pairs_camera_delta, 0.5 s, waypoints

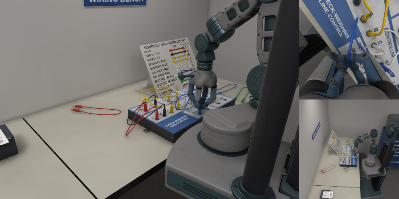R 214 24 960, 0 91 41, 51 -35 79, 3, tips 0 -10 156, 12 0 156, 0 12 157, -10 0 156. Base. Camera 1317, 0 -91 -41

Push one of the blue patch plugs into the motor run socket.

position x=+0 y=+0 z=+0 rotation rx=-0.2 ry=-0.1 rz=+0.0 grip=-1 thumb thumb_x=+0 thumb_y=-1 thumb_z=+0 index index_x=+1 index_y=+0 index_z=+0 middle middle_x=+0 middle_y=+1 middle_z=+0 ring ring_x=+0 ring_y=+0 ring_z=+0 | base forward=+0 left=+0 turn_left=+0.0
